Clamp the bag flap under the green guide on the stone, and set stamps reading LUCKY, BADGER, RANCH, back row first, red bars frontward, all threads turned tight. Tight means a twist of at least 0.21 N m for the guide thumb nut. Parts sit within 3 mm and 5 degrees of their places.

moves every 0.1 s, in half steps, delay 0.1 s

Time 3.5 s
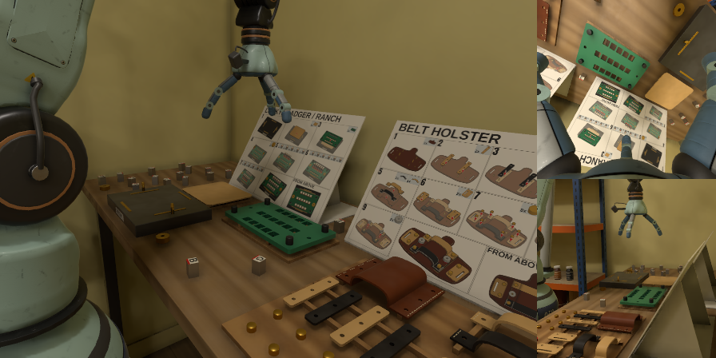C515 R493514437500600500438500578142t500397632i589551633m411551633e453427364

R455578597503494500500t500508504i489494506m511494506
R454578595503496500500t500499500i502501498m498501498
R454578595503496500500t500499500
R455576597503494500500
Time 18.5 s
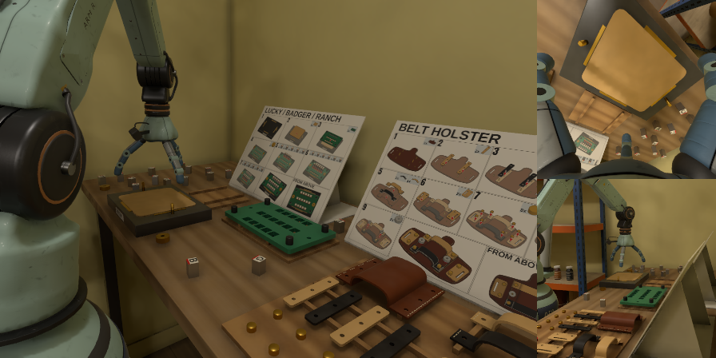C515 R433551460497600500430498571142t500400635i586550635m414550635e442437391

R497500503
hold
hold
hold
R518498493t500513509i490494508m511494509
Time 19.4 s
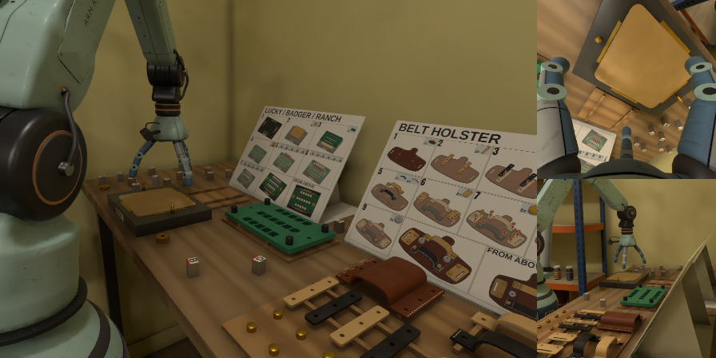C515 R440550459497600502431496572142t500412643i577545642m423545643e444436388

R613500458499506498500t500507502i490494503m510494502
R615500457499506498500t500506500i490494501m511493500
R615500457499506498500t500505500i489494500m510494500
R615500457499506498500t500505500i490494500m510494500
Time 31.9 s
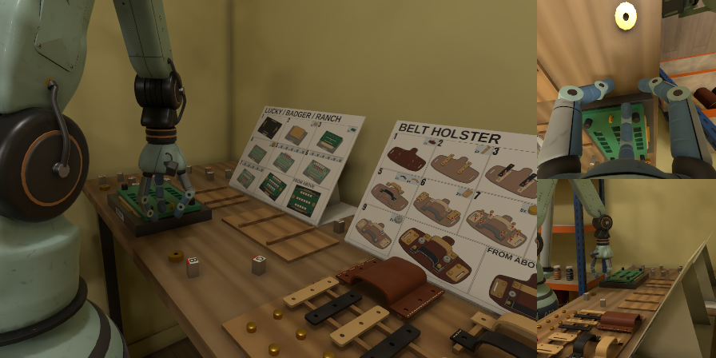C515 R448561420498600501401498514040t500472647i524514647m476514647e447428369

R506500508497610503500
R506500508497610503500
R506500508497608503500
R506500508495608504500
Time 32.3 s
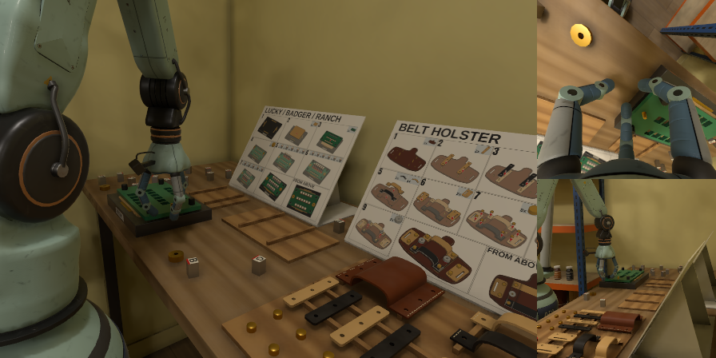C515 R449561421496600501435497576040t500472647i524514647m476514647e448428370

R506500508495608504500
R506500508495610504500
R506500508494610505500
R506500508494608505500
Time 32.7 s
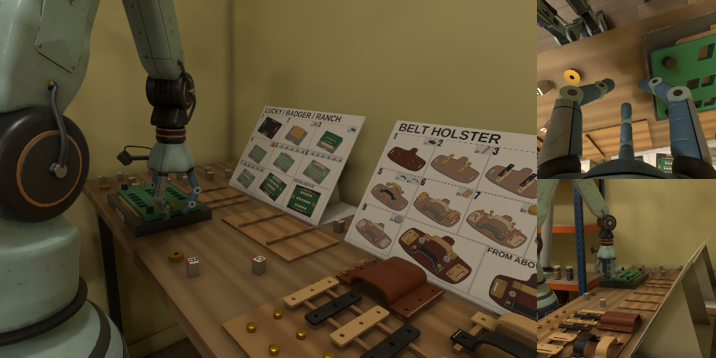C515 R450560423494600502523500597040t500472647i524514647m476514647e449428371

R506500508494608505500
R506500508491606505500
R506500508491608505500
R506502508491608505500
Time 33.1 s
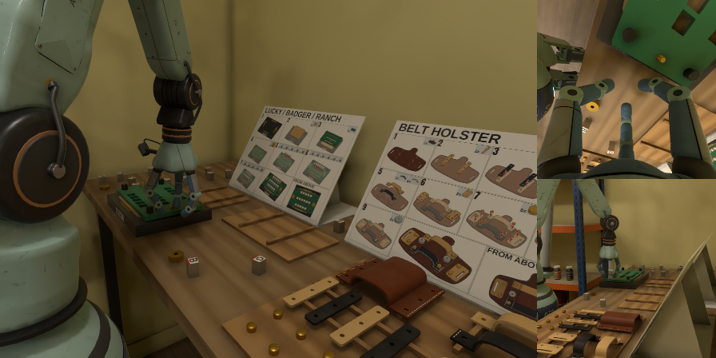C515 R452560425491600501587507549040t500472647i524514647m476514647e450429372

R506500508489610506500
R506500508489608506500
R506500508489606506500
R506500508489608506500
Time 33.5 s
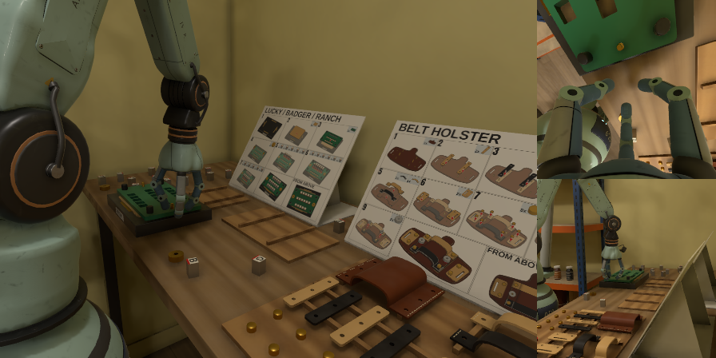C515 R453561427488599502594512468040t500472647i524514647m476514647e451430373

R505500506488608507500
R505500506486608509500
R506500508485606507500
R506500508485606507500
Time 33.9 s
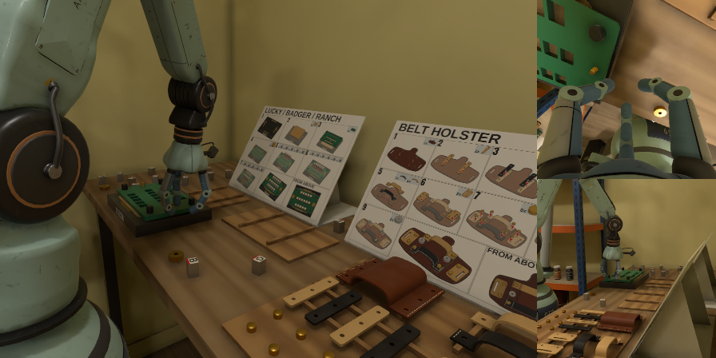C515 R454560428485599504549511414040t500472647i524514647m476514647e452430374

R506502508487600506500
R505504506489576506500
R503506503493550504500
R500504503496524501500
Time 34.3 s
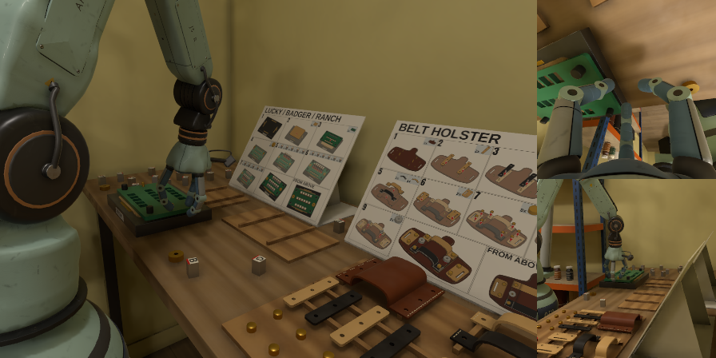C515 R455561430482598506476501403040t500472647i524514647m476514647e453431375

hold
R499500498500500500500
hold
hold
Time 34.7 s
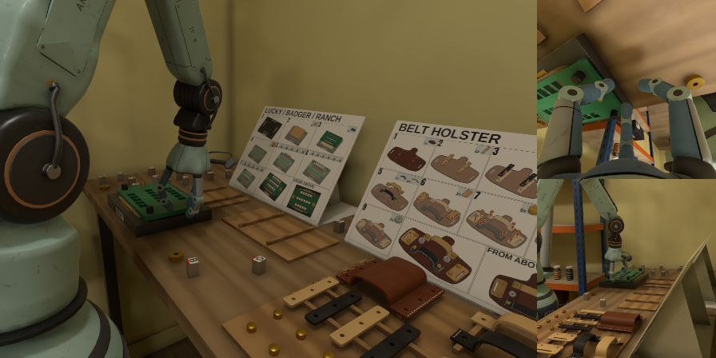C515 R455561430483598506469500405040t500472647i524514647m476514647e453431376

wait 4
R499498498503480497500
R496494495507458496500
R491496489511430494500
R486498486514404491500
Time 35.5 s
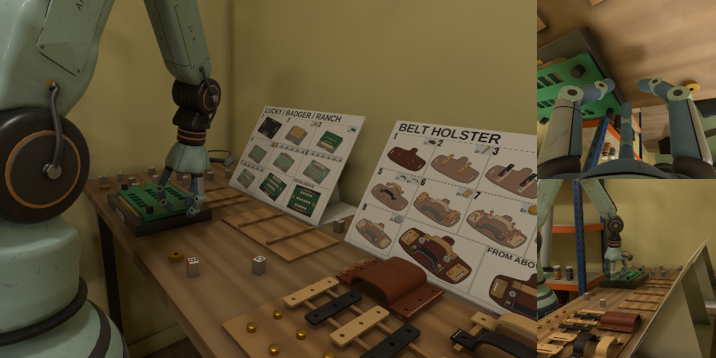C515 R455561430483598506484503401040t500472647i524514647m476514647e453431375

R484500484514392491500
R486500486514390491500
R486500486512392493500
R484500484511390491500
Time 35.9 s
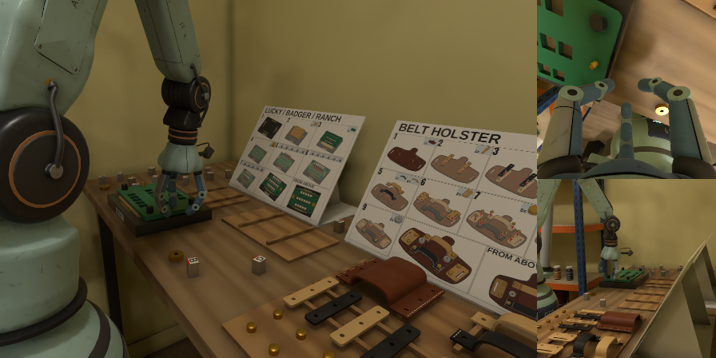C515 R452561426486599504558511419040t500472647i524514647m476514647e451430373

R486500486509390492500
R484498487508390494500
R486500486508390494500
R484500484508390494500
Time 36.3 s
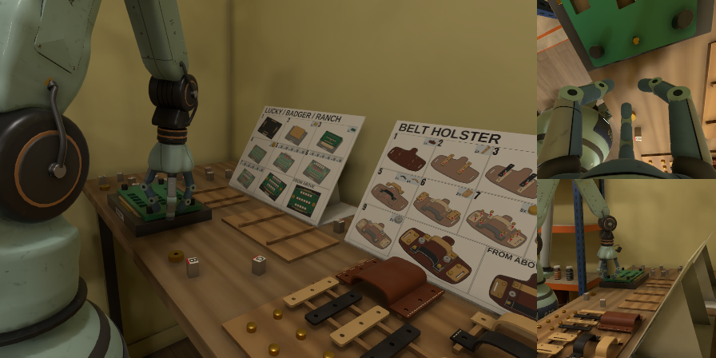C515 R449561423491600502599510491040t500472647i524514647m476514647e449429371

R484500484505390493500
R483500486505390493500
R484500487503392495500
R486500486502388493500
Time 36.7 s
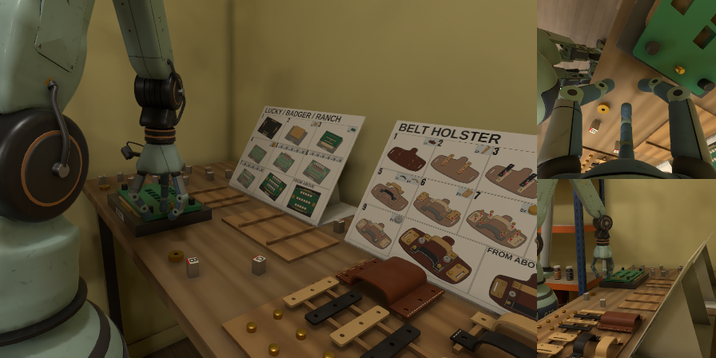C515 R445561420495600501573503568040t500472647i524514647m476514647e447428369

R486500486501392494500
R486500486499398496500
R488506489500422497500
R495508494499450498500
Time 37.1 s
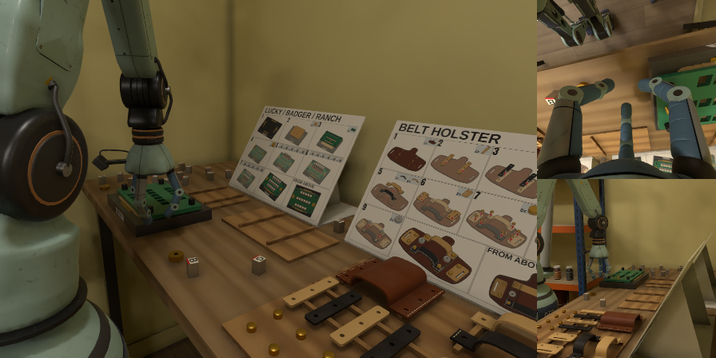C515 R442561416500600500499500600040t500472647i524514647m476514647e445427368

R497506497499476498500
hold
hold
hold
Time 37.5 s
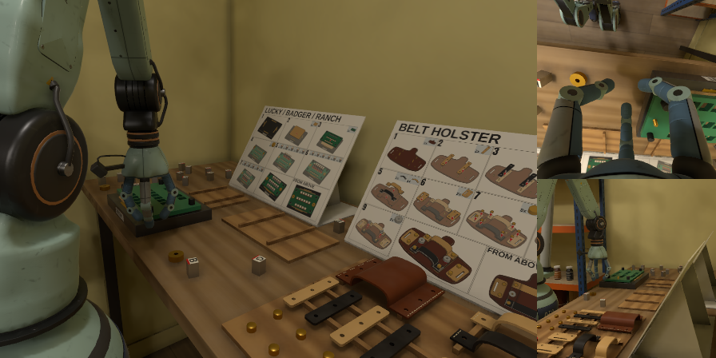C515 R441562415501600500476501597040t500472647i524514647m476514647e445427369

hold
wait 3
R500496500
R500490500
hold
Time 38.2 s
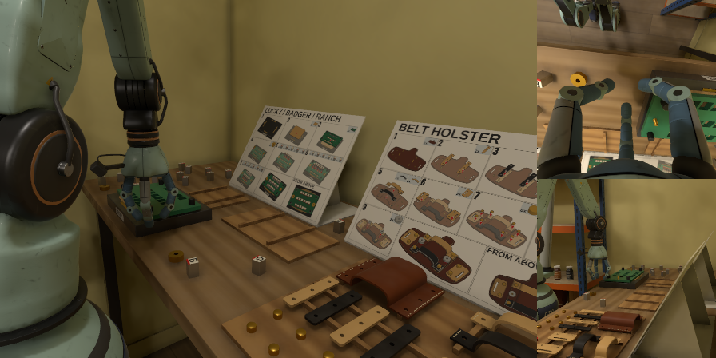C515 R441561415501600500476501597040t500472647i524514647m476514647e445427368

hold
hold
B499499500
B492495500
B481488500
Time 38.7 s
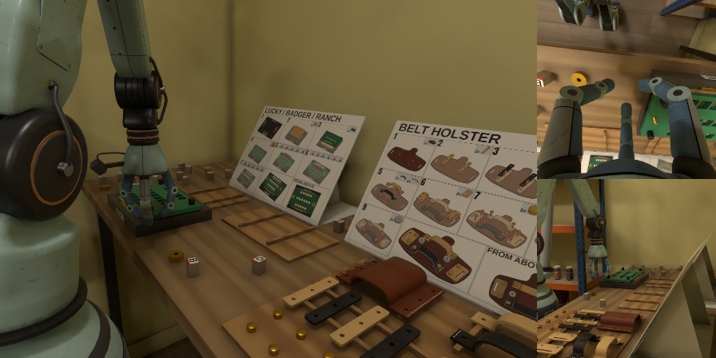C515 R441561415501600499476501597040t500472647i524514647m476514647e445427367

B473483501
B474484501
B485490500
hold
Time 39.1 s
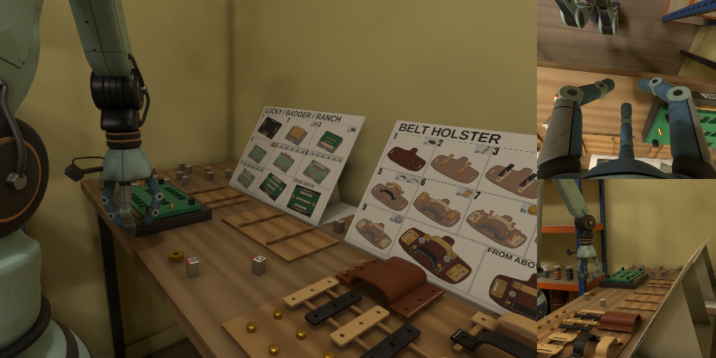C515 R436560402501600500476500597040t500472647i524514647m476514647e441427357

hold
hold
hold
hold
